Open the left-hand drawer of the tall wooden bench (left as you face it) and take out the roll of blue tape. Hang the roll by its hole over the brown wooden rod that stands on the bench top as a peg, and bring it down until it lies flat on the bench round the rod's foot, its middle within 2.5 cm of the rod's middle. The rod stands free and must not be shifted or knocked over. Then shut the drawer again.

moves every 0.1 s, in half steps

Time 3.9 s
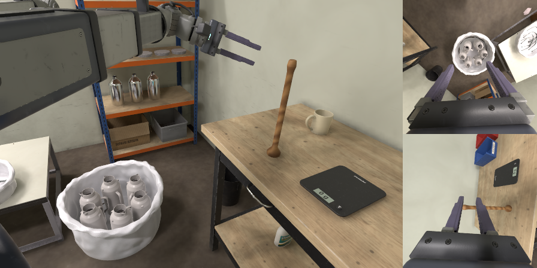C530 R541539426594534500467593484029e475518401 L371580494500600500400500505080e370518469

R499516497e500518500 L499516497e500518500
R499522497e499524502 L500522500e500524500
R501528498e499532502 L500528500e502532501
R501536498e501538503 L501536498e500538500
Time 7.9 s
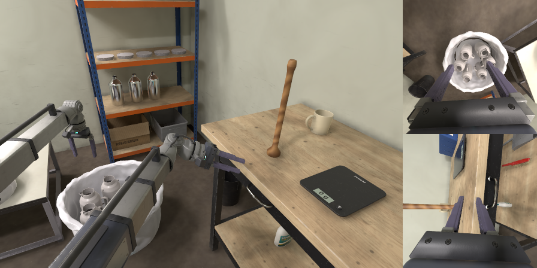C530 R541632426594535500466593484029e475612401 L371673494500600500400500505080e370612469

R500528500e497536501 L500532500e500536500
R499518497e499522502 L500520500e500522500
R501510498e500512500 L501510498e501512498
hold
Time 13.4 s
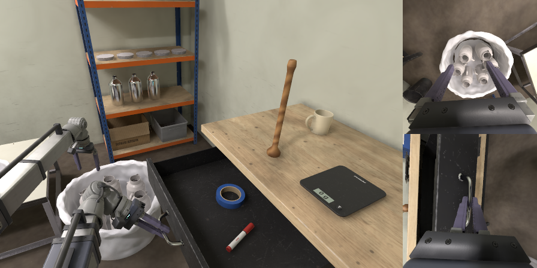C530 R479668385580560493441576473011e432631364 L371693494500600500400500505080e370631469

R424496468
R444496478
R460496486498498499519
R476496494
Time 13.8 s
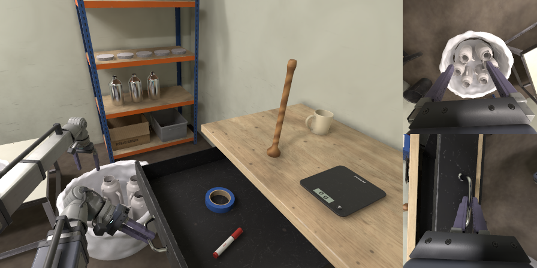C530 R468668380580560493441576473011e424631359 L371693494500600500400500505080e370631469

hold
hold
hold
R498498499
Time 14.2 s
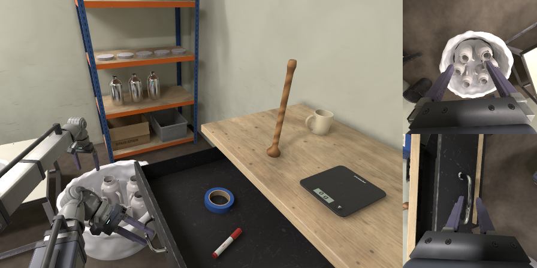C530 R466668380580559493441576472030e422630359 L371693494500600500400500505080e370630469

hold
L501498498
hold
hold
L500498500
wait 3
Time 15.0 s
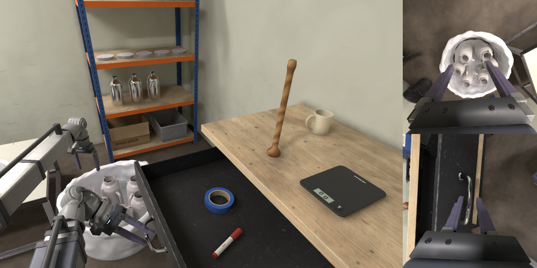C530 R466668379580559493441576472030e422631359 L371693494500600500400500505080e370631469

R488488501504500493500
R476474503506498485500
R471458508505496478500
R478448511502492474510
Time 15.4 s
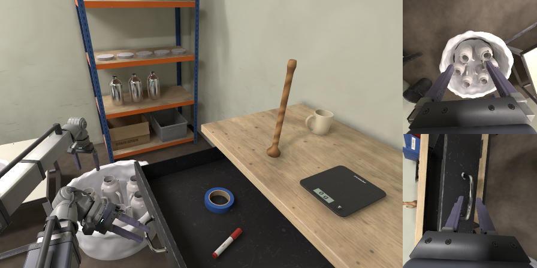C530 R462663380585552496449582473030e417631359 L371693494500600500400500505080e370631469

R496442516495488470500
R512440520488484471500
R522438523482482470500
R523436521478482468500
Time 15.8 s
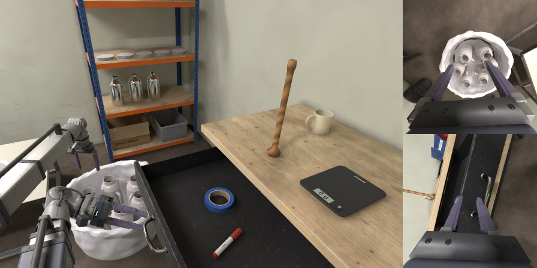C530 R463652384594534502469588463037e413631359 L371693494500600500400500505080e370631469

R521436520477484470500
R522440523477486470500
R534450534474484476500
R551464545472484481500
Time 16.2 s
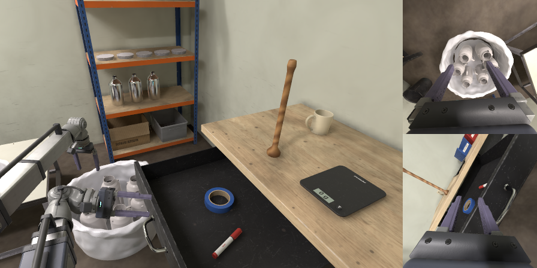C530 R468641390598516509491584446040e415631360 L371693494500600500400500505080e370631469

R570478556468482488500
R584488564466480492500
R593494564464480491500
R593496559466480492500
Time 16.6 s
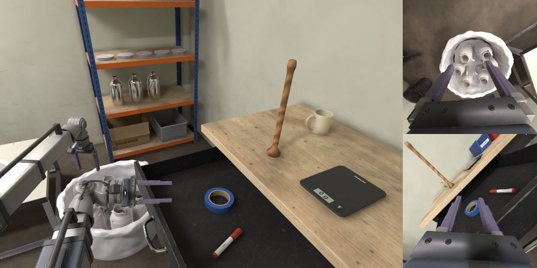C530 R485638402598512518505569428040e428631366 L371693494500600500400500505080e370631469

R593496555466480492500
R591500547465480493500
R579512534465482498500
R564526524464484504500
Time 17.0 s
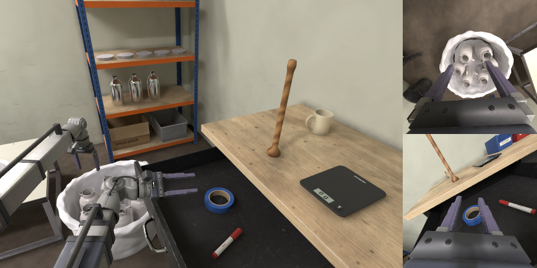C530 R503639411595513527518549414040e443631369 L371693494500600500400500505080e370631469

R553540516464486508500
R545546510464486513500
R541548508464482513500
R538548509466480514500
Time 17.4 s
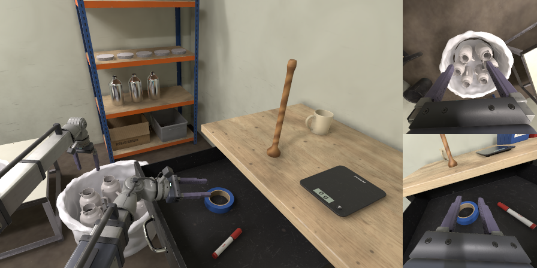C530 R511646414592525531524530408040e453631369 L371693494500600500400500505080e370631469

R538546509467478512500
R539544507469476511500
R541540508470474509500
R539536507473474509500
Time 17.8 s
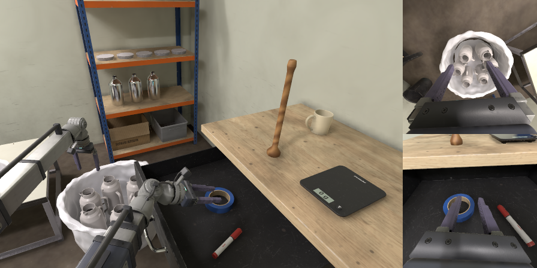C530 R521657416582542539539509408040e463631367 L371693494500600500400500505080e370631469

R533528506479476505500
R525518504485480503500
R514508503
R506502501497496501500
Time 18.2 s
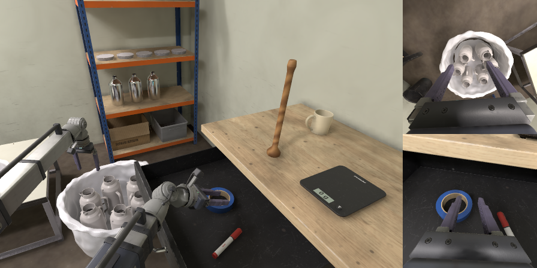C530 R526661417575549544551500414040e471631366 L371693494500600500400500505080e370631469

hold
hold
hold
R504508502497500505500
R509522505494500511500
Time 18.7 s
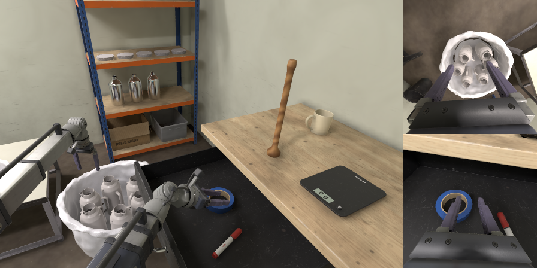C530 R526662417574550544551500414040e472631366 L371693494500600500400500505080e370631469

R517534506490500515500
R519540507488500519500
R517538506488500519500
R511532506491500518460
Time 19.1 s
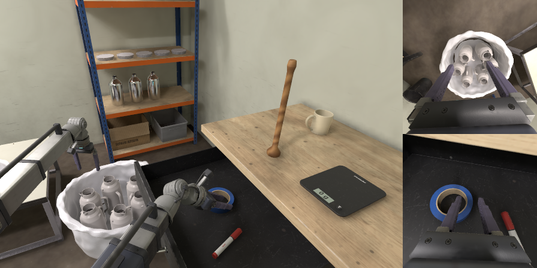C530 R530669419568562540551500414040e478631370 L371693494500600500400500505080e370631469

R507524504493500514500
R504516502494500511500
R502508501
hold
